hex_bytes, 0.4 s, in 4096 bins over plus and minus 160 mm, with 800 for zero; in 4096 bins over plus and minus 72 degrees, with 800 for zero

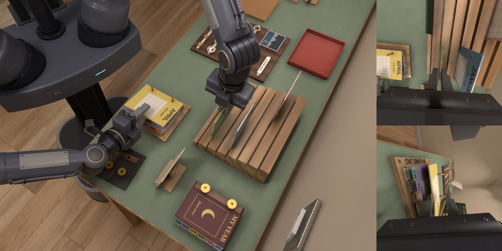R -139 782 487, 51 26 82, 13 -97 23, 28. L 92 700 444, -4 100 2, 85 5 -53, 8. Base. Camera 1654, -1 87 49, 100 1 0

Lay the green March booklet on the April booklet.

8057EF754800800800BEF802809733800800800FFF800800800
